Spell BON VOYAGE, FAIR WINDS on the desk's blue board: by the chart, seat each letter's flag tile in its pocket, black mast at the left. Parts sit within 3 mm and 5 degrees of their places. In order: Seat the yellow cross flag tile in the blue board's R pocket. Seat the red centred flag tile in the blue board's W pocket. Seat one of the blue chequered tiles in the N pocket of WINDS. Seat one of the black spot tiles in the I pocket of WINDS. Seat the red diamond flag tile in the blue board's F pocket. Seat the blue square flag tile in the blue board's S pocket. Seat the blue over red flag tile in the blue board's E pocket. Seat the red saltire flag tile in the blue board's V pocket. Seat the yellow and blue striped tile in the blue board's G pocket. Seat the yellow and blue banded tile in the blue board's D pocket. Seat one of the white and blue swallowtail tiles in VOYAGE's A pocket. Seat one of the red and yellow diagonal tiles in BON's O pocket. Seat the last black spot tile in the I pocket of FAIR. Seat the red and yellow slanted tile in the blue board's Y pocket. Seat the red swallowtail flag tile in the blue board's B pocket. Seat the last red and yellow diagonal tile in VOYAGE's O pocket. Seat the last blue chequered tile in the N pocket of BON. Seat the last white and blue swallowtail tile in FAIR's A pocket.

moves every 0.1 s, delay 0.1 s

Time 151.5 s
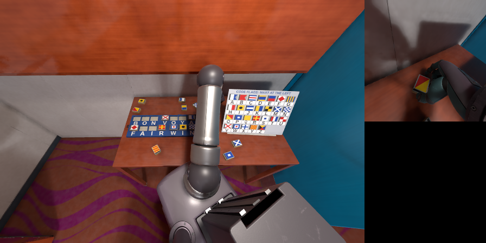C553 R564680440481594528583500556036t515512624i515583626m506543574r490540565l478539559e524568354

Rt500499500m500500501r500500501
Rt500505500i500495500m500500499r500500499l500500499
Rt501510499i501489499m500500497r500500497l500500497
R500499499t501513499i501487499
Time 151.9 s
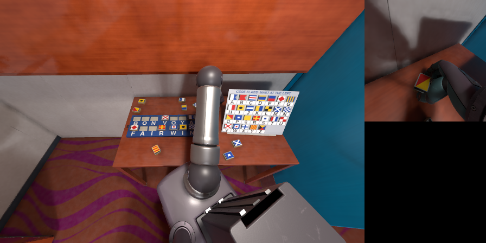C553 R564681440481594528583500556035t515513624i515582626m506543574r490540566l479539559e523569354

Rm500500497r500500497l501500497
Rt501514498i501486498m500500497r500500497l501501497
Rm500500497r500500497
R500495499m500500497r500500497l500500498
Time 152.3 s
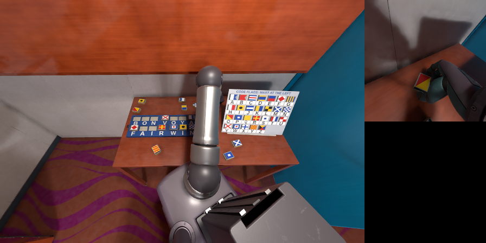C553 R564681440481594528583500556032t515514624i515580626m506543570r490540562l479540555e523569354

R500489499m500500497r500500497l500500498
R497480498
R491470496m500500497r500501498l500501498
R478465492500502499500e481475483
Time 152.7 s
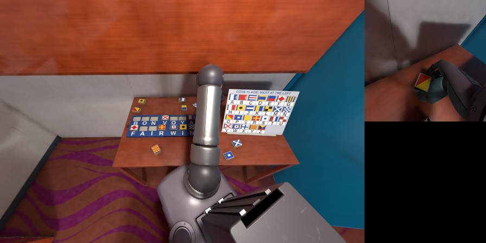C553 R563677439481594528583500556032t515514624i515580625m506543567r491540559l479540553e523567353

R461467487499504499500e461475481
R445474482499507499500m500501498r499501499l500501499
R434482478498508499500
R427489476498509499500
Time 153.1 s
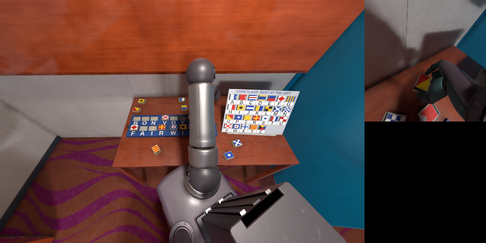C553 R548666435483594528586500551033t515514624i515580625m506544564r490541557l478541551e507557345

R425492475497509499500m500501499r500501499
R423494474497509499500
R423495474498509499500e441500470
R423497474498509499500
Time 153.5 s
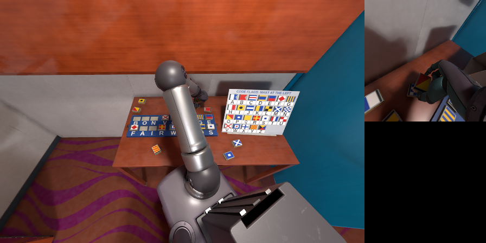C553 R523664426487595527591500542033t515514624i515580625m506545563r490542556l478542551e484556336

R424498475498509499500
R424499475497509499500
R424499475497509499500
R423500475497509500500
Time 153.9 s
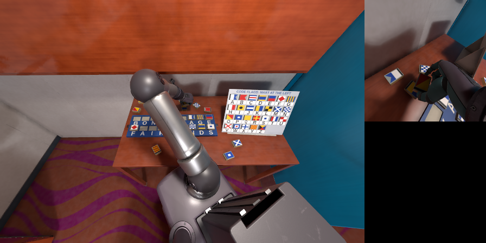C553 R498664418491596526595500532033t515514624i515580625m506545563r490542556l478542551e469558326

R423501475497509500500e472510479
R424502475497509500500e475512483
R424503475497509500500e476515486
R425503475497509500500e475518488
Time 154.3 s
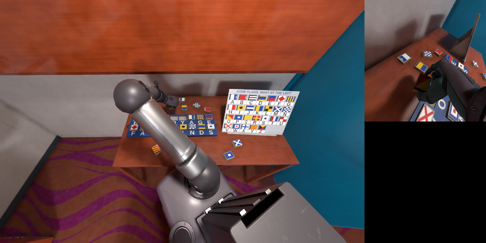C553 R476664411494597524597500523033t515514624i515580625m506545563r490542556l478542551e462560320

R424504475497509500500e476522491
R425505475497509500500
R425506475497509500500
R429508476497509500500
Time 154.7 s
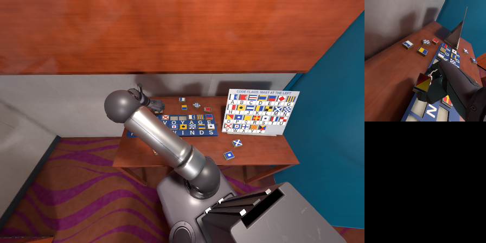C553 R451665402497597522599500512033t515514624i515580625m506545563r490542556l478542551e454566316

R436511478497508500500
R450514483498506500500
R468516489
R483515494499502501500
